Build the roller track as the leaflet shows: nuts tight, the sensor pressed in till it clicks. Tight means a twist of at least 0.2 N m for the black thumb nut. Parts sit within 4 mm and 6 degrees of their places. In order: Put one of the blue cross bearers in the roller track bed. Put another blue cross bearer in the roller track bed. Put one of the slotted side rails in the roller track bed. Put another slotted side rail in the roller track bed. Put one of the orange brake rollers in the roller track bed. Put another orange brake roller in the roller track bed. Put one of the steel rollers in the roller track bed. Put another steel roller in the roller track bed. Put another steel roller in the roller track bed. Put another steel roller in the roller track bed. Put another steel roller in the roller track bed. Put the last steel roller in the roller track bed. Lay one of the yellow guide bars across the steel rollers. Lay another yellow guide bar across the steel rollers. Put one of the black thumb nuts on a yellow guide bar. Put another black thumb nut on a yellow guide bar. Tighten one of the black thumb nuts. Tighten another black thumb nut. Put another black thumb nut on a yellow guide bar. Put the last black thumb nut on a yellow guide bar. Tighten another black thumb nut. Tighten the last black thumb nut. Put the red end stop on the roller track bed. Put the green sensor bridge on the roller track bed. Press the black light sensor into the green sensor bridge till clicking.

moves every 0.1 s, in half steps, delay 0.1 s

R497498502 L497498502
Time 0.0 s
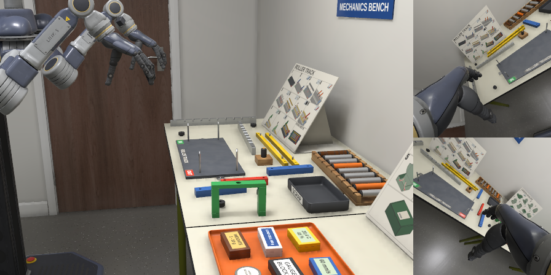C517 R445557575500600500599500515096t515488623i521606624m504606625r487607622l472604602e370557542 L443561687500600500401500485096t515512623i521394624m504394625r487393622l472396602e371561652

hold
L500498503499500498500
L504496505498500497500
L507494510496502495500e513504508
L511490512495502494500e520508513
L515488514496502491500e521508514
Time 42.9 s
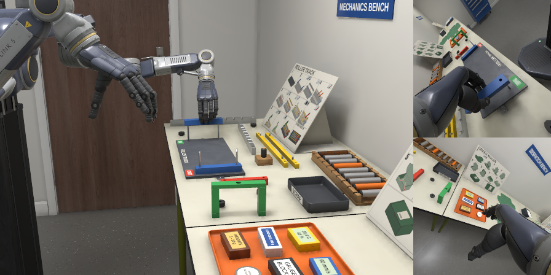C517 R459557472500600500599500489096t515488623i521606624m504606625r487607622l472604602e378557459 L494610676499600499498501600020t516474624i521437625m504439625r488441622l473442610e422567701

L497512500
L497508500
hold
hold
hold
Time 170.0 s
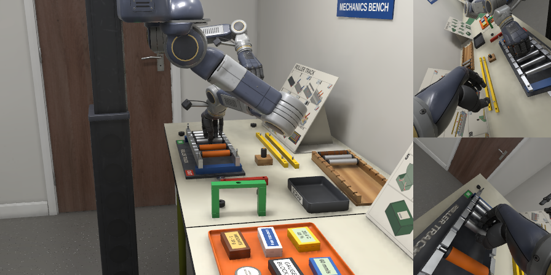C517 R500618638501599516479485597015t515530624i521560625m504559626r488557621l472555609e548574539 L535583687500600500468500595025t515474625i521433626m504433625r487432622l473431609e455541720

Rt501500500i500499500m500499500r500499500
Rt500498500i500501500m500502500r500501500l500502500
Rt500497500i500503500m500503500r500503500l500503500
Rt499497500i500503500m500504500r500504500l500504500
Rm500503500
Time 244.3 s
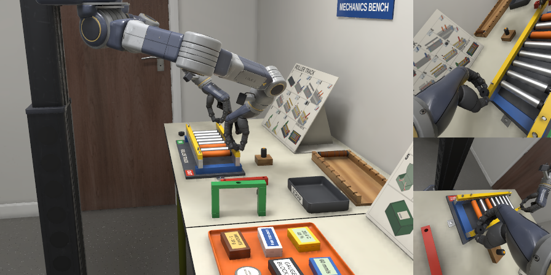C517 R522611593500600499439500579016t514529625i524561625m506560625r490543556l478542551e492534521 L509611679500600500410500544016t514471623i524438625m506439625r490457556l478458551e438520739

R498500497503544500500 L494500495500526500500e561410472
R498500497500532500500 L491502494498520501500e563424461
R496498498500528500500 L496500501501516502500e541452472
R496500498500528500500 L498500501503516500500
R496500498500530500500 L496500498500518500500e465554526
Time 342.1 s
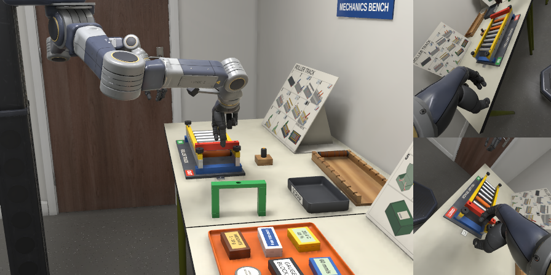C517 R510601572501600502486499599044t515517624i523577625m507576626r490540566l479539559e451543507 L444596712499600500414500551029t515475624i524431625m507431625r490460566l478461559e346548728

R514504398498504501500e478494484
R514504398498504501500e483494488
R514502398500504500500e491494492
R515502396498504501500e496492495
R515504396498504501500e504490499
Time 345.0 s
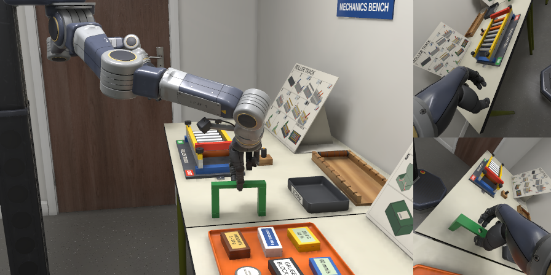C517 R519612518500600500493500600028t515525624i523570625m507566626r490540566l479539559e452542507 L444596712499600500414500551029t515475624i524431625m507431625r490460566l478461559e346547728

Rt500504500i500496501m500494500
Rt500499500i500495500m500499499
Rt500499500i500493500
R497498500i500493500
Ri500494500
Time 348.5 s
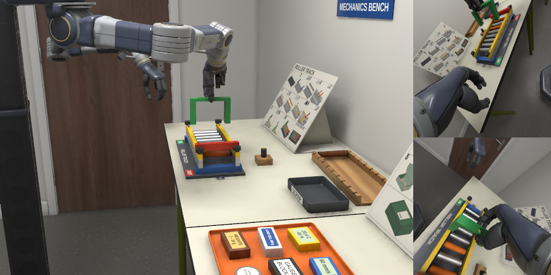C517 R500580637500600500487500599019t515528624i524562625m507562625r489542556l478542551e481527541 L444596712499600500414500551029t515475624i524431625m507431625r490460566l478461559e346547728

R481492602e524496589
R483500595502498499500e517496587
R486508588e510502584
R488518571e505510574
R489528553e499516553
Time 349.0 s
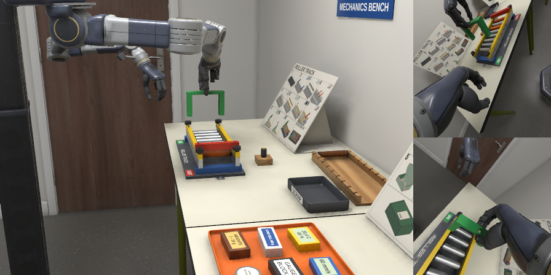C517 R496581664500600500485500599019t515528624i524562625m507562625r489542556l478542551e485526564 L444596713499600499414500551029t515475624i524431625m507431625r490460566l478461559e346547728

R493534528e498522534
R496532508e497522512
R499518498e498514504
Re500504503
hold
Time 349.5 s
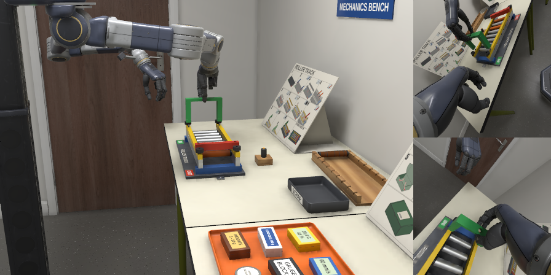C517 R495588670500600500486500599019t515528624i524562625m507562625r489542556l478542551e485530569 L444596713499600499414500551029t515475624i524431625m507431625r490460566l478461559e346547728

hold
hold
hold
R499498496
R500498493
hold
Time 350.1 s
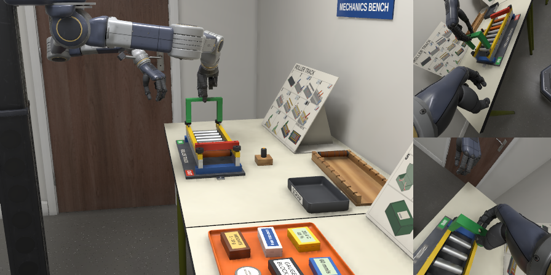C517 R495588670500600500486500599019t515528624i524562625m507562625r489542556l478542551e485530568 L444596713499600499414500551029t515475624i524431625m507431625r490460566l478461559e346547728

hold
hold
R498504497
R496508495500502497500
R496508495
hold
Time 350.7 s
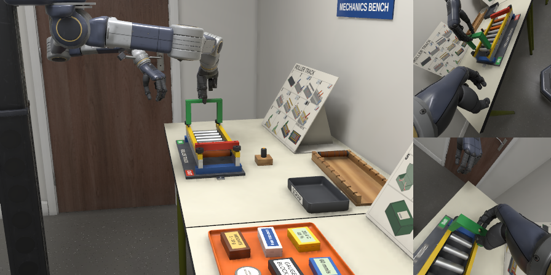C517 R495590669501600500486500599019t515528624i524562625m507562625r489542556l478542551e485531568 L444596713499600499414500551029t515475624i524431625m507431625r490460566l478461559e346547728

R500502497
R500504497
R499504498
R498504497
hold
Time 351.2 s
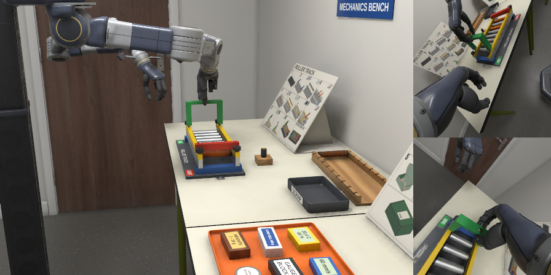C517 R495591669501600500486500599019t515528624i524562625m507562624r489542556l478542551e485531568 L444596713499600499414500551029t515475624i524431625m507431625r490460566l478461559e346547728

hold
hold
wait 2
R496498498500500497500
R493496498501500494500
R493496498
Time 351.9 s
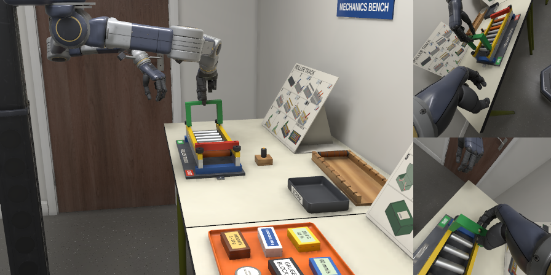C517 R494591669504600500486500599019t515528624i524562625m507562624r489542556l478542551e485531567 L444596713499600499414500551029t515475624i524431625m507431625r490460566l478461559e346547728

R494496499499498498500
hold
hold
R499498498501500502500
R502498499501500504500
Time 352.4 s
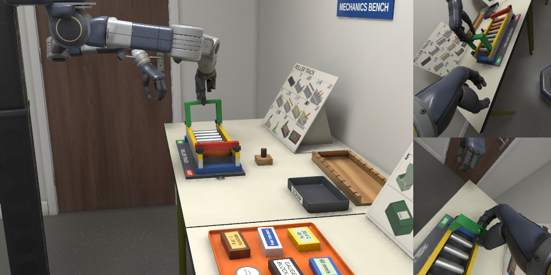C517 R494591670504600500486500599019t515528624i524562625m507562624r489542556l478542551e485531568 L444596713499600499414500551029t515475624i524431625m507431625r490460566l478461559e346547728

R503500498
R503500498501500504500
R502500499499500506500
R500502497
R500500497500500503500
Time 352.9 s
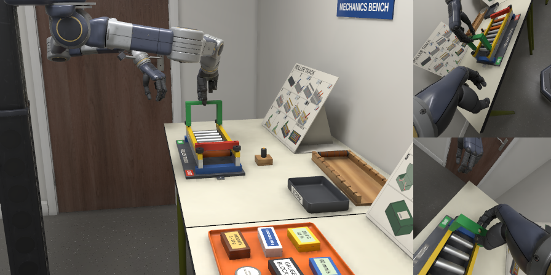C517 R495592670499600500486500599019t515528624i524562625m507562624r489542556l478542551e485532569 L444596713499600499414500551029t515475624i524431625m507431625r490460566l478461559e346547728

hold
hold
hold
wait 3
R498502497
R498504497e500496500
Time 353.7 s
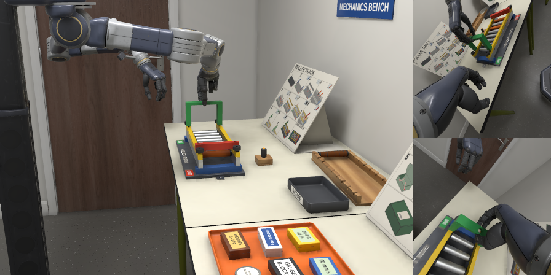C517 R495592670499600500486500599019t515528624i524562625m507562624r489542556l478542551e484533569 L444596713499600499414500551029t515475624i524431625m507431625r490460566l478461559e346547728

R499506498500500497500
R499504498
R498502497
hold
hold
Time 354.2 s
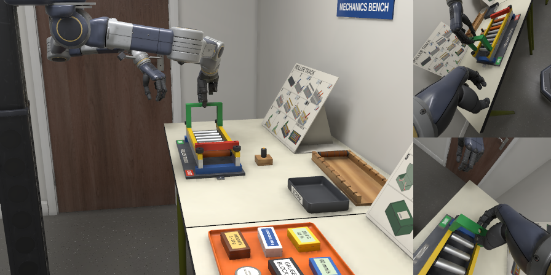C517 R495593670500600500486500599019t515528624i524562625m507562624r489542556l478542551e485532569 L444596713499600499414500551029t515475624i524431625m507431625r490460566l478461559e346547728

hold
Rt501515496i499492498m499493498r500501500
Rt500505499i500497499m500498499
Rt500499500i500501500m500501500r500499500
Rt500498500i500502500m500502500r500499500
Rt500497500i500503500m500503500
Rt500496500i500504500m500504500
Rt500495500i500507500m500506500r500500503l500499504
Rt500498500m500506501r500499503l500499503
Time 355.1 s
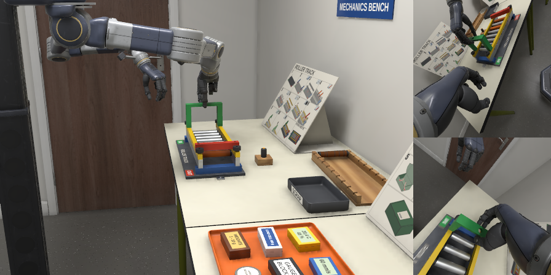C517 R495593670500600500486500599030t515523624i524567626m506567625r490542557l478541551e485532569 L444596713499600499414500551029t515475624i524431625m507431625r490460566l478461559e346547728

Rr500499507l501498506
Rl500500503
Rl500501503
Rr500499503l500500502
Rr500500502
Rr500500502
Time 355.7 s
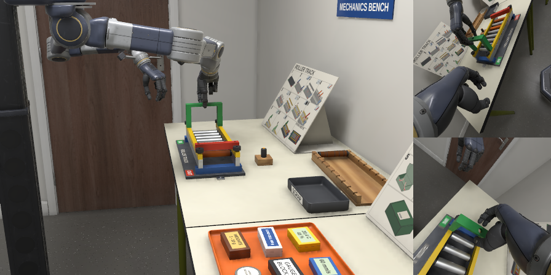C517 R495593670500600500486500599034t515522624i524571626m506571626r490540565l478540558e485532569 L444596713499600499414500551029t515475624i524431625m507431625r490460566l478461559e346547728

Rl501500501
R499496498t500499500i500501500m500501500l501500501
R499480496
R504464492500502500500l500499501
R523460471500508500500
R545468447500514500500e502482456
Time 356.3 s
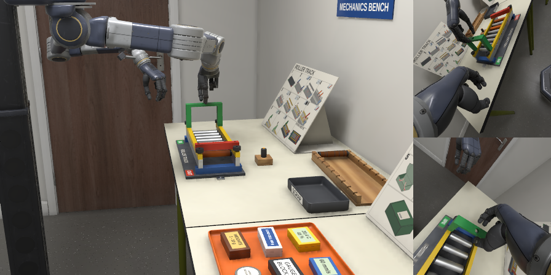C517 R497587667500600499488501599036t515521624i524572626m506572626r490540566l478539560e485529566 L444596713499600499414500551029t515475624i524431625m507431625r490460566l478461559e346547728

R560490430500518500500e499494448
R564516425500518500500e494508445
R566530424500520500500e493520453
R565538427500520500500e489522456
R564540428500518500500e488526464
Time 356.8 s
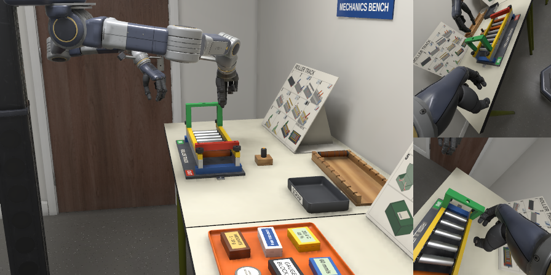C517 R515591648500600500506500600036t515521624i524572626m506572626r490540566l478539560e483531552 L444596712499600499414500551029t515475624i524431625m507431625r490460566l478461559e346548728

R562542429500520500500e488524467
R562540429502520499500e489522471
R564540428500518500500
R564542428499518498500
R560542430499520498500
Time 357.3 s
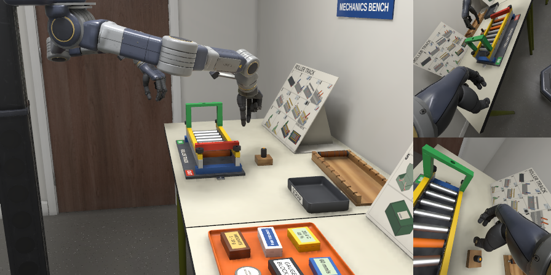C517 R534603628499600500525500597036t515521624i524572626m506572626r490540566l478539560e480539544 L444596712499600500414500551029t515475624i524431625m507431625r490460566l478461559e346547728

R557542435500518500500
R547542445500514500500e495520506
R529538466500510497500
R512530483
R501516494
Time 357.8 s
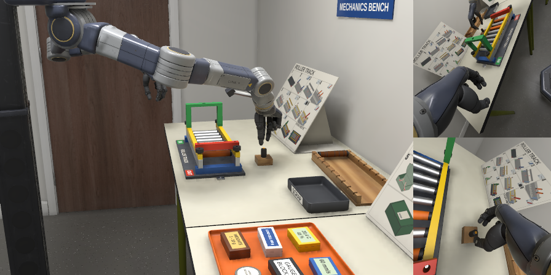C517 R545614616500600501536499593036t515521624i524572626m506572626r490540566l478539560e478545545 L444596712499600500414500551029t515475624i524431625m507431625r490460566l478461559e346547728

hold
R497500500
hold
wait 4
R498498501
hold
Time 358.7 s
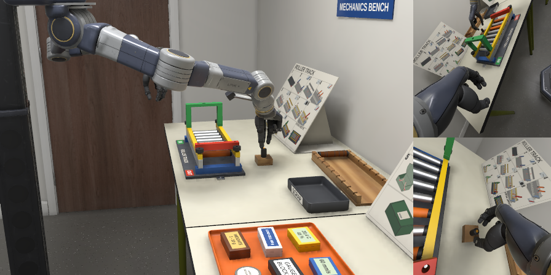C517 R545615616500600500536500593036t515521624i524572626m506572626r490540566l478539560e478545545 L444596712499600499414500551029t515475624i524431625m507431625r490460566l478461559e346547728

hold
hold
R497508500t500505500i500494500m500494500
R497518500498502501500
R497522500t500505500i499494500m500494500
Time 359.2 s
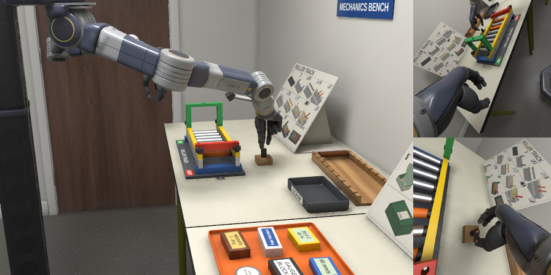C517 R545617617500600500536500593028t515525624i524568626m506568626r490540566l478539560e478546546 L444596712499600500414500551029t515475624i524431625m507431625r490460566l478461559e346547728

R499524498500500500500t500504500i499494500m500494500
R499522498t500504500i500494500m500494500
R497516500t500504500i500494500m500494500
R499508498t500504500i500494500m500494500
Rt500504500i500494500m500494500
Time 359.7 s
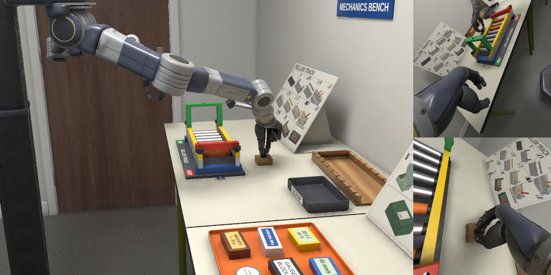C517 R545622617500600500536500593015t515530624i524559626m506560626r490540566l478539560e477549548 L444596712499600499414500551029t515475624i524431625m507431625r490460566l478461559e346547728

Rt500499500i500493500m500499500
Rt500507498i499496498m500496498
Rt502518494i498493496m499492495r500500498l501501498
Rt503527490i498491495m499489494r500500497
R497498500t502521493i498492497m499491496l501501497
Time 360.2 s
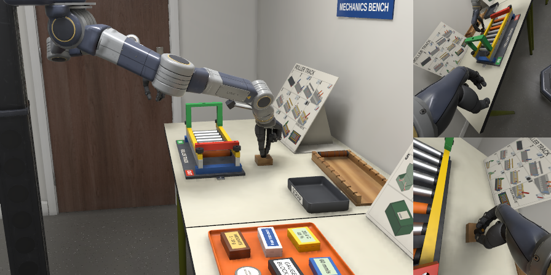C517 R545623617500600500536500593011t515531624i524556625m506557625r490540564l479540558e477549549 L444596712499600499414500551029t515475624i524431625m507431625r490460566l478461559e346547728

Ri498491497r500500497
R497494500r500500497l501500498
R497478500i498490496m500490495l500500498
R491458502500502500500r500500497l500500498e506474481
R471438511500508500500e504458462
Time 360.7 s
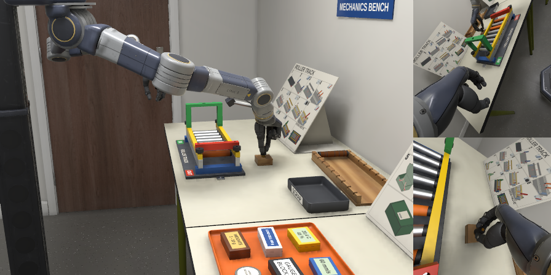C517 R544618617500600500537500593010t515532624i524556625m507558625r490540560l479540555e478547546 L444596713499600499414500551029t515475624i524431625m507431625r490460566l478461559e346548728

R447428522500512500500r500501497l500501498e501446452
R428434531500518500500t502521493i498490496l500501498e502438456
R414446539501522502500t502524491i498489495m499488494r500501498l500501498e503430468
R408454544501522502500t503526490i497487495m499487494r500501498l500501498e506430485
R409456548501524502500t503527489m499486493
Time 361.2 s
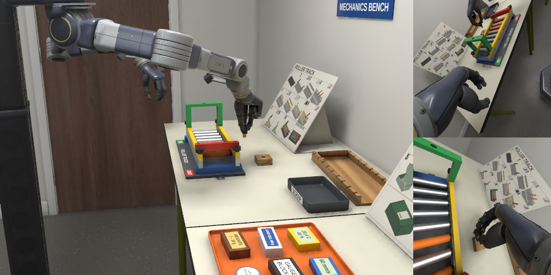C517 R524602626500600500552500585010t515532624i524556625m507558625r490541557l478541552e479529536 L444596712499600499414500551029t515475624i524431625m507431625r490460566l478461559e346548728

R413458557501526502500i497487495r500501499
R422458566500526503500r500502499
R434458576500526503500
R445458583501524502500e522486581
R452458590500524500500e520486594
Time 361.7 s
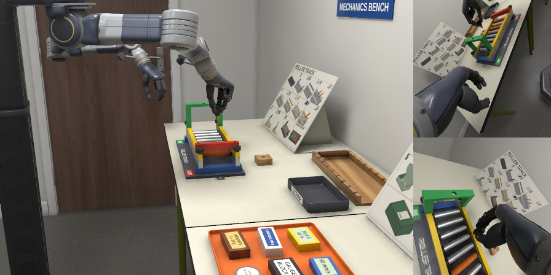C517 R505590646499600500571500571010t516532624i524556625m508558625r490543556l478542551e484520550 L444596712499600500414500551029t515475624i524431625m507431625r490460566l478461559e346548728

R459458593500524500500e514486602
R464462589500522500500e505486608
R467466579500520500500e497486597
R475484556500516500500 Le501500502
R484500532500508500500
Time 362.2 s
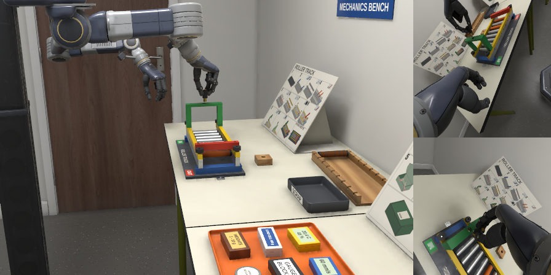C517 R495582669499600499583501555010t516532624i524556625m508558625r490543556l478542551e485517576 L444596713499600499414500551029t515475624i524431625m507431625r490460566l478461559e346548728

R496502511502504499500
hold
hold
hold
hold
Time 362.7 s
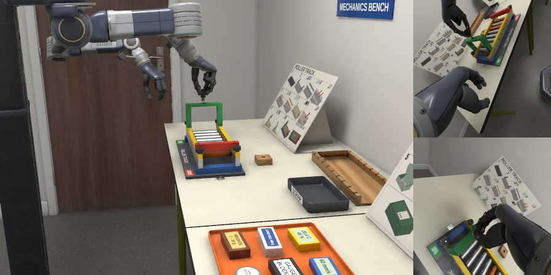C517 R495582670500600500584500554010t516532624i524556625m508558625r490543556l478542551e485517578 L444596712499600499414500551029t515475624i524431625m507431625r490460566l478461559e346547728

R499500496500500497500
R500502493
R500504490499500496500
R501504492501500494500
R499504496
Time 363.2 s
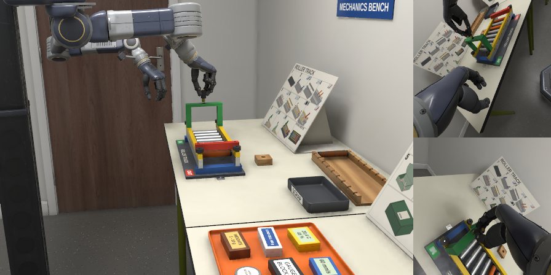C517 R495583669503600500584497554010t516532624i524556625m508558625r490543556l478542551e485517578 L444596713499600499414500551029t515475624i524431625m507431625r490460566l478461559e346547728

hold
R498502497
R500502497t504527489
R500504497
R498504497
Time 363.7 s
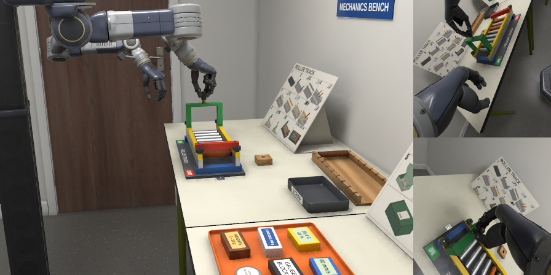C517 R495584669503600500584497554010t516532624i524556625m508558625r490543556l478542551e485518578 L444596713499600499414500551029t515475624i524431625m507431625r490460566l478461559e346547728

R498504497
R499504498
Rt503524491i497488495m498487494
R498500497t502519494i497491496m498489495
hold
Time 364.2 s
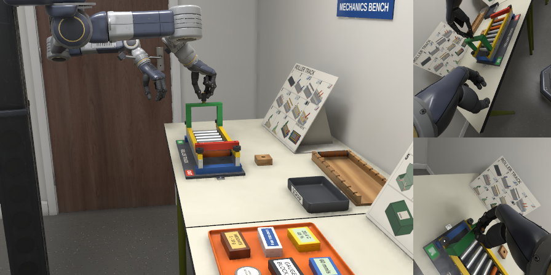C517 R495586669503600500584497554010t516532624i524556625m507558626r490543556l478542551e485519578 L444596713499600499414500551029t515475624i524431625m507431625r490460566l478461559e346547728

Rm498490495
hold
hold
hold
hold
